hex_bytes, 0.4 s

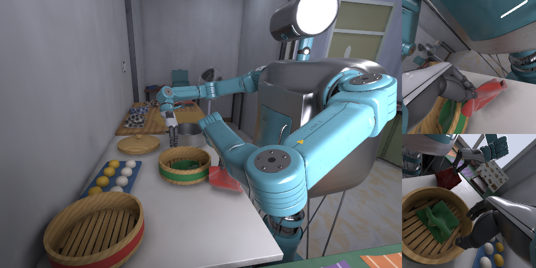R -118 352 817, 1 100 -5, 28 -5 -96, 58, tips 15 10 124, 21 83 126, 4 83 125. L 94 371 649, 2 100 5, -37 5 -93, 0, tips 17 -39 125, 21 -50 126, 5 -46 125. Base. Camera 1274, 1 36 93, 100 -3 0

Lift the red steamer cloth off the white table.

80080080080080080063B8008008008008008008008008007B18CB6477E27E36A9FFF800800800800800800800800800800800800
